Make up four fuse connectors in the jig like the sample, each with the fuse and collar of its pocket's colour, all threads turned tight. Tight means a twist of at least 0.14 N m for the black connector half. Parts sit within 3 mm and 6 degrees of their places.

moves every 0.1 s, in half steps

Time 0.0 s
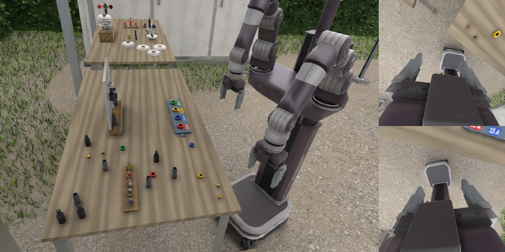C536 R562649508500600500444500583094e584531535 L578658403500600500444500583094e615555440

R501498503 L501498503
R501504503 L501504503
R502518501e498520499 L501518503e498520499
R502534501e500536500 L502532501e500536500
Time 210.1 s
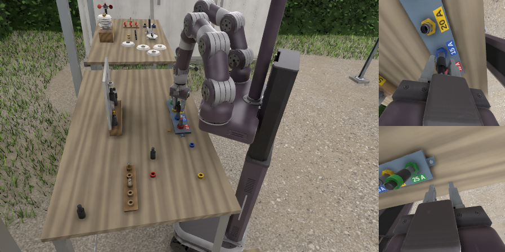C536 R504682600500600499490501600034e528563580 L503684540500600500595500470035e515564510

L501498498502398501500
L501498498501396498500
L501498498501396498500
L499498497500396500500
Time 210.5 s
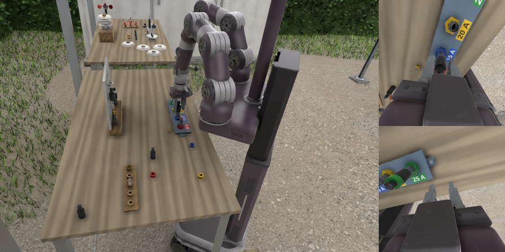C536 R504682600500600499490500600034e528563580 L503683540500600500589500545035e516564510

L500500496500396500500
L502500497501396498500
L502498497501398498500
L501498498500398500500
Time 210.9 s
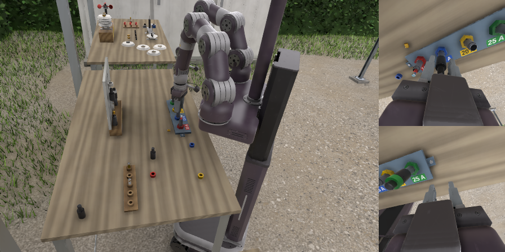C536 R504682600500600499490501600034e528563580 L503684540500600500533500594035e515564510

L501498498500396500500
L501498498500396500500
L501498498502396501500
L501498498502396501500
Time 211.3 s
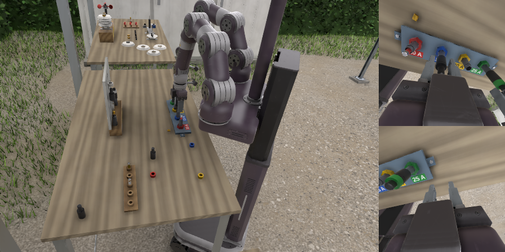C536 R504683600500600499490501600034e528563580 L503683540500600500457500590035e516564510

L502498497500398500500
L502498497500404500500
L501498498500440500500
L501498498500478500500
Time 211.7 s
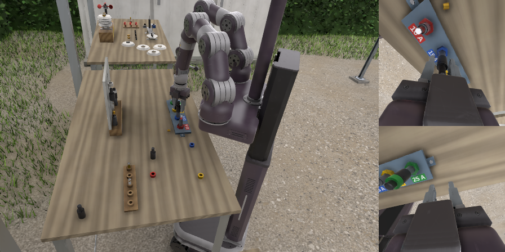C536 R504682600500600499490500600034e528563580 L504683540500600499412500547035e516564510

hold
hold
L501500498502522501465
L501500498502546501500
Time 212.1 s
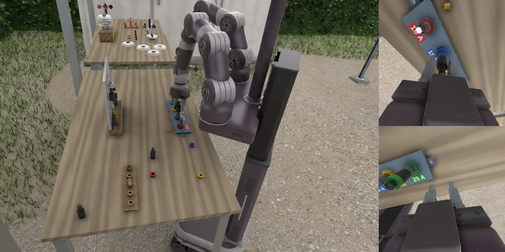C536 R504682600500600499490501600034e528563580 L503683540500600500414500551024e516564510

L500498496500572500500
L501498498500592500500
L501500498500602500500
L501498498500604500500
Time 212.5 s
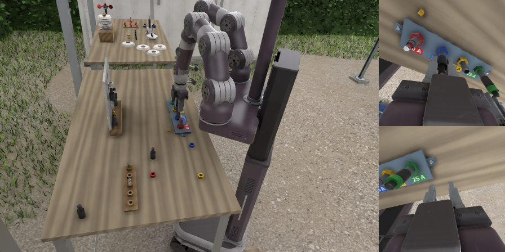C536 R504682600500600499490500600034e528563580 L504684540500600499460500592024e516564510

L500498500502602501500
L500498500502602501500
L500498500502604501500
L499498502502604501500
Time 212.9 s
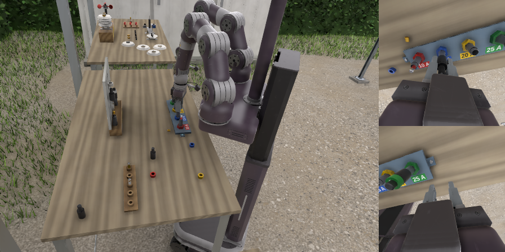C536 R504682600500600500490500600034e528563580 L504684539500600499535501594024e516564510

L499498502502604501500
L501498503502604501500
L501498503503604499500
L501498503503604499500
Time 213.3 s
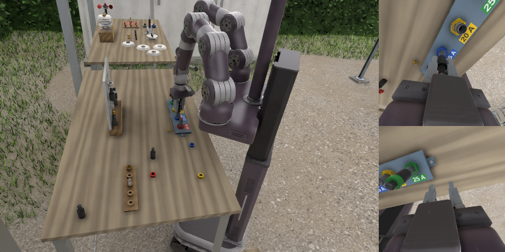C536 R504682600500600500490500599034e528563580 L503684539500600499591501542024e515564510

L502500504503604499500
L502498504503604499500
L502498504503604499500
L503500502503604499500
